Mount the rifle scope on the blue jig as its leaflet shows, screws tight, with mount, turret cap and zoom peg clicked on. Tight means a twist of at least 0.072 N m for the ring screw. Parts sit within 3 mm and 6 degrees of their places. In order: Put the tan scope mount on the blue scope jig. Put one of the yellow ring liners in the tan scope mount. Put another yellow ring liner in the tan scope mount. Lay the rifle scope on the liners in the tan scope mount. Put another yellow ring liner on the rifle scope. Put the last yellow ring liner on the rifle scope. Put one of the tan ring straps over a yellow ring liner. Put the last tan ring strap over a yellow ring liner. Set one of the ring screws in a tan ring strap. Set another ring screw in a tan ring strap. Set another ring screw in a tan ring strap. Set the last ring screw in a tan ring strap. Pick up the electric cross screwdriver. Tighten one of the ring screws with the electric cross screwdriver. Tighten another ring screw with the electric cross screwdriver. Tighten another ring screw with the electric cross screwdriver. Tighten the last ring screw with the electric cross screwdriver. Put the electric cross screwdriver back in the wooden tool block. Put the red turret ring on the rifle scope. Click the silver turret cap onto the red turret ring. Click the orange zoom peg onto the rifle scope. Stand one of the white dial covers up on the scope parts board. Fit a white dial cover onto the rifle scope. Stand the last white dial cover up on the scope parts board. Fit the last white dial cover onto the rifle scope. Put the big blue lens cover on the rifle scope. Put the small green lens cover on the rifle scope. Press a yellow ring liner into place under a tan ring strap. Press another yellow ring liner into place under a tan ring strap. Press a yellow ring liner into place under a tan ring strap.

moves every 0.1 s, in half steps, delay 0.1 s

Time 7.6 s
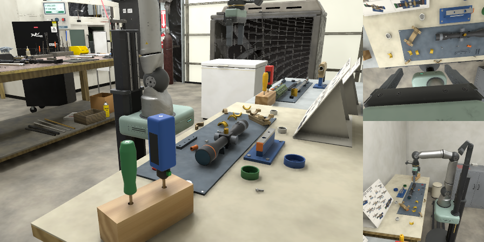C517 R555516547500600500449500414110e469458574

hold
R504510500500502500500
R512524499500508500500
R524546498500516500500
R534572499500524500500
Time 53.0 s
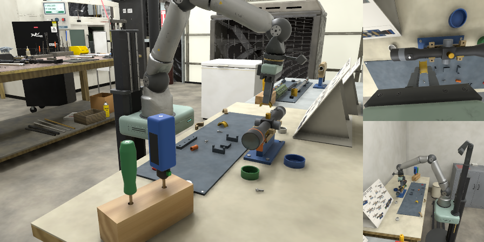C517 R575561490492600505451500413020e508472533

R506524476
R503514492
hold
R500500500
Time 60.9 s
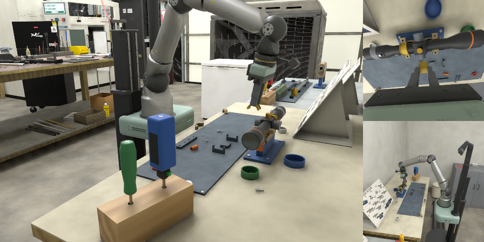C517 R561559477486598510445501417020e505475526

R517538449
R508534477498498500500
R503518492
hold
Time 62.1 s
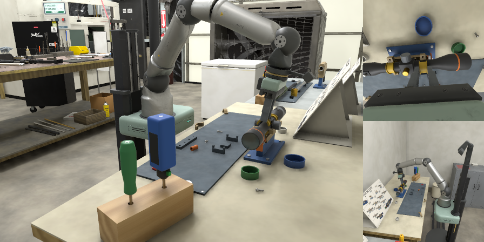C517 R565568462485599508449500414020e511484517

R500516500
R500510500
hold
hold
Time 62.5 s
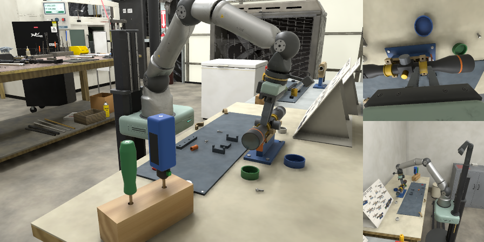C517 R565570462485599508449500414020e511485516

R500502500500500500510
R500502500500500500506
hold
hold
R500492500
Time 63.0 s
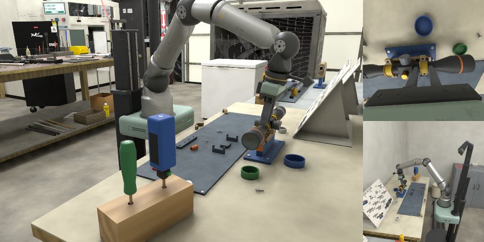C517 R565570462485599509449500414027e511485516

R502476498
R504468500
R504470504
R502472520500498500500
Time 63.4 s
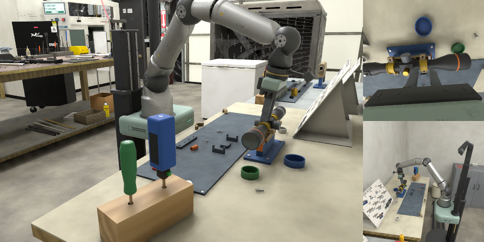C517 R566566462485599509449500414026e511484517

R498474546500494500500
R495484574498490498500
R491502598496486498500
R490514612496484498500
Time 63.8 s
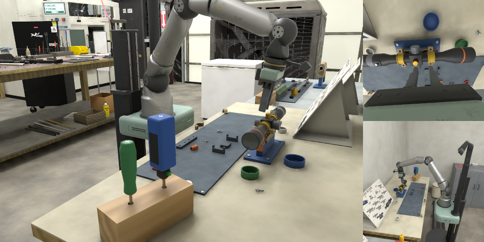C517 R566561472486599507453500412026e508478524

R491520616496484498500
R491522616498484498500
R489520616498484498500
R489520616498484498516
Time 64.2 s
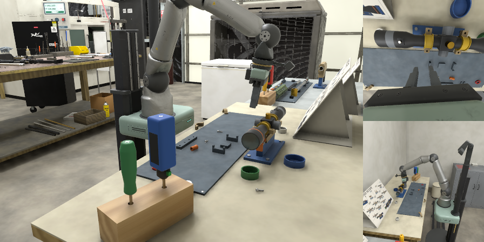C517 R564565497487599502464498407026e502468538

R491520616496486498500
R491522616496486498538
R489522618498484498500
R489520616498484498500
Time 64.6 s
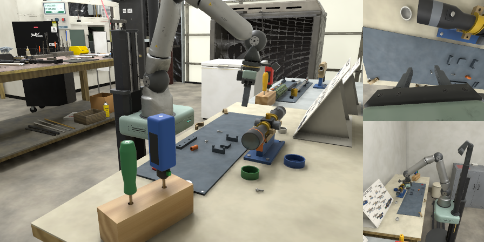C517 R562570522489599498475495403072e497463551

R491520616496484500500
R491522616496484500500
R491522616498484500500
R489520616498484500500
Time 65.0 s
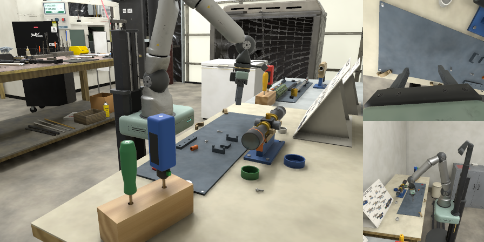C517 R560574545490599494486493401076e495461560

R491520616496484500500
R492520612496486498500
R492520606498486500500
R492518588498488500500e530508505
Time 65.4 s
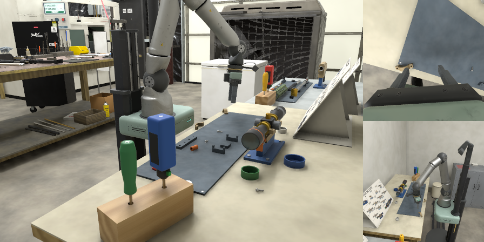C517 R558579573492599489499489401076e497461565

R494512562498492500500
R497506534500496500500
hold
R500500502
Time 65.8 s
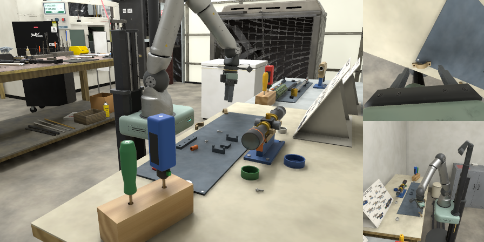C517 R557582588493599487505487401076e502462567

hold
hold
R496510500
R492522499500498500500
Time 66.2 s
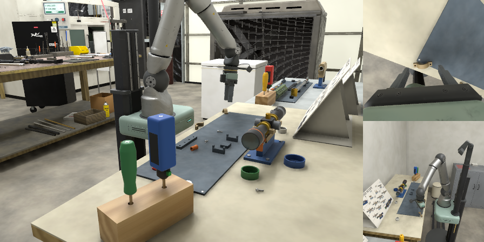C517 R557582588493599487506488401076e502462567

R488536499
R486546497502500502500
R490546495
R494540497
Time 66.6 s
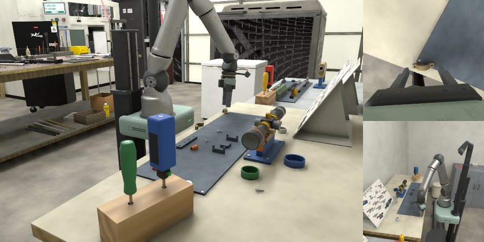C517 R555588588492599487507488401076e507464566

R496526498
R498514498
hold
hold
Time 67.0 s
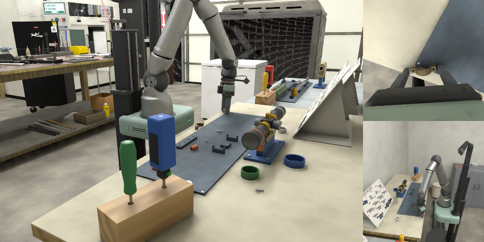C517 R553596587492599488506489401076e512466565

hold
R500500500500500500460
R500500500500500500460
R500500500500500500460
R500500500500500500490
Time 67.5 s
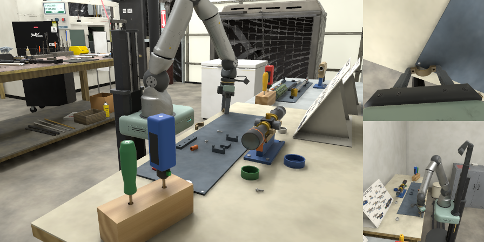C517 R553596587492599488506489401065e512466565

R500500500500500500490
R500500500500500500490
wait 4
R500482500
R500466498
R501468490500498500500
R504476474500494502500
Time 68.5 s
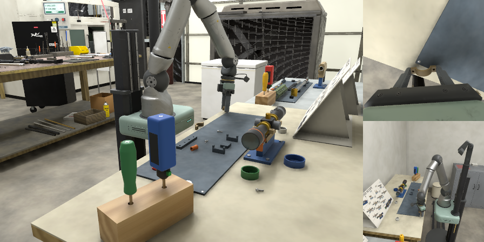C517 R553592587492599488506489401065e508464565

R507474446500488502500
R507470418498482504500
R509468396497476506500
R511466384497474506500
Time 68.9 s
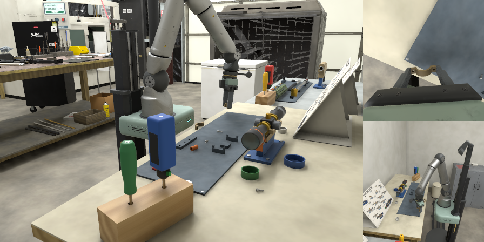C517 R555586576491599487515488402065e501462563

R511466380497474506500
R511466382495474508500
R513466383495474508500
R513466383497474506500
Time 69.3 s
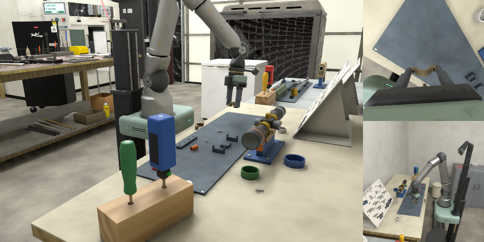C517 R557579550489598484535488407065e496461560

R511466380497474508500
R511466380497474508500
R513466383497474508500
R511468382497474508500
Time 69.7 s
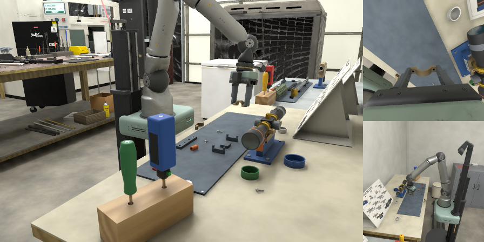C517 R559571524488597480553490416065e495462554

R513468383497474508500
R513466383497474508500e509516449
R513468383499474508500
R511474382499476508500
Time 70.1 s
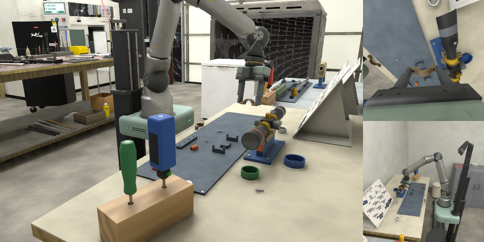C517 R562564498486596477570493429065e497464544

R511486382497474508500
R510500386497476508500
R509520406497480508500
R508536432499484506500
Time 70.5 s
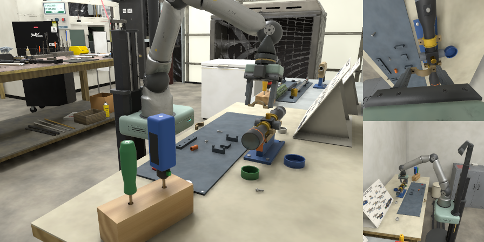C517 R563560475484595474581497441065e501471531

R505538462
R501532484498496500500
R502516496
hold
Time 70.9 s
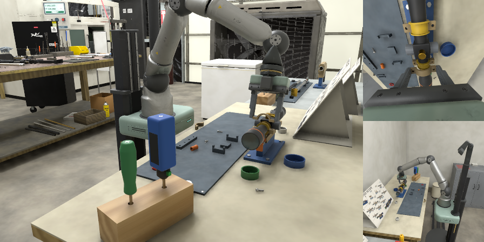C517 R565568462484595472586500449065e504476524

hold
R500500502
hold
R500504500
R498508498
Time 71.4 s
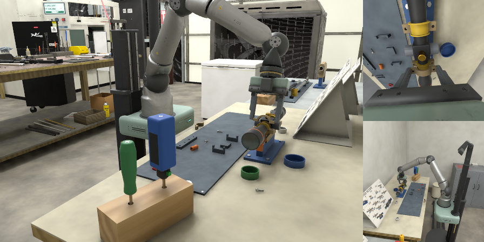C517 R565568462484595472586500450065e505476523

R498510498
R500508500
R500506500
R500504500
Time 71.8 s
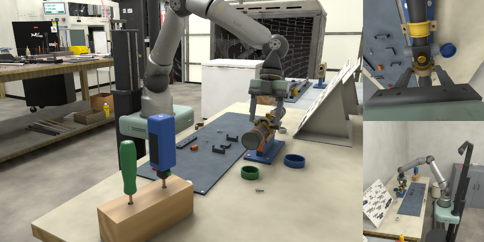C517 R565570462484595472586500450065e505477523

R500504502
R502502504502500498500
R502502502511500493500
R500502500521500488500
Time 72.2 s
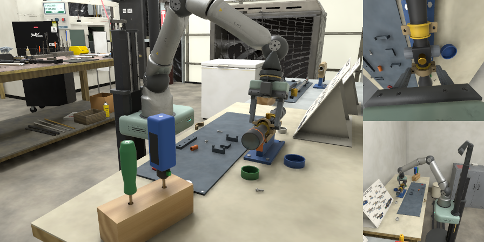C517 R565571463485595473586500450065e505477523

R498504498528500484500
R500504498526500484500
R500506498517500490500
R500506500
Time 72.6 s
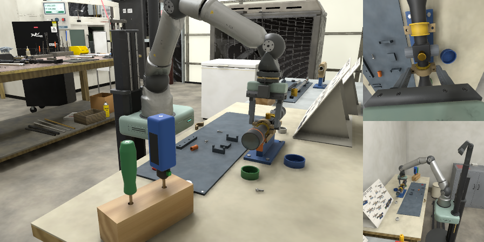C517 R565572462495599491586499449065e500479517

R500506500
R500506500
R500506500
hold
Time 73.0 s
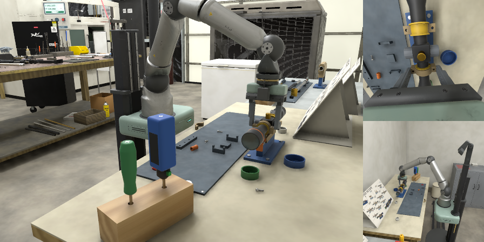C517 R565573462496600492586499450065e500480516

hold
R500502500500500502510
R500502500500500502507
hold
